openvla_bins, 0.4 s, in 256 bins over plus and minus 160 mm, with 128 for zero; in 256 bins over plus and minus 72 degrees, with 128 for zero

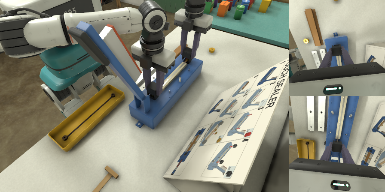R 34 -27 646, 6 66 75, 79 43 -44, 37. L 185 -181 769, 6 66 75, 79 43 -44, 37. Camera 1385, -6 -66 -75

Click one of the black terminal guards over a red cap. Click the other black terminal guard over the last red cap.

129 132 133 128 128 128 1 128 132 132 128 128 128 55
